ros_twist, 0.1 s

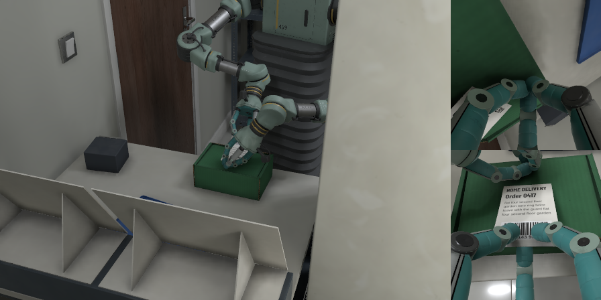R 521 43 129, 77 22 -60, -12 -87 -47, 13, tips 0 -15 147, 13 8 147, -12 5 146. L 653 75 103, 36 -47 -80, 92 31 23, 0, tips 0 7 147, 2 -4 146, -9 -2 148. Base. Camera 1821 867 1051, -70 -48 -54, -56 83 -1

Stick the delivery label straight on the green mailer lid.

right_twist: {linear: {x: -0.004, y: 0.000, z: -0.002}, angular: {x: 0.00, y: 0.00, z: 0.00}}
right_gripper: {position: 0.013}
right_thumb: {thumb_x: 0.000, thumb_y: 0.000, thumb_z: 0.000}
right_index: {index_x: 0.000, index_y: 0.000, index_z: 0.000}
right_middle: {middle_x: 0.000, middle_y: 0.000, middle_z: 0.000}
left_twist: {linear: {x: 0.000, y: 0.000, z: 0.000}, angular: {x: 0.00, y: 0.00, z: 0.00}}
left_gripper: {position: 0.000}
left_thumb: {thumb_x: 0.000, thumb_y: 0.000, thumb_z: 0.000}
left_index: {index_x: 0.000, index_y: 0.000, index_z: 0.000}
left_middle: {middle_x: 0.000, middle_y: 0.000, middle_z: 0.000}
cmd_vel: {linear: {x: 0.000, y: 0.000}, angular: {z: 0.00}}
